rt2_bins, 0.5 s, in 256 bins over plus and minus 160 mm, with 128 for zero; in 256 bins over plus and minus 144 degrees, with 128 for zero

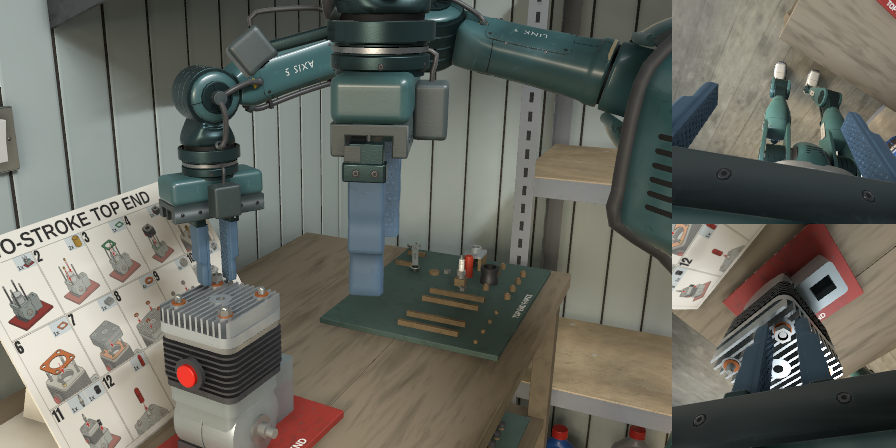R 578 -105 219, -1 0 -100, -72 -69 0, 21. L 357 179 359, 0 0 -100, 0 -100 0, 110. Base. Camera 307 642 516, 16 -94 -29, -99 -17 0

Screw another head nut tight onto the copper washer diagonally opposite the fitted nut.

0 129 128 129 128 128 185 206 128 128 128 128 128 128 0 128 128 128
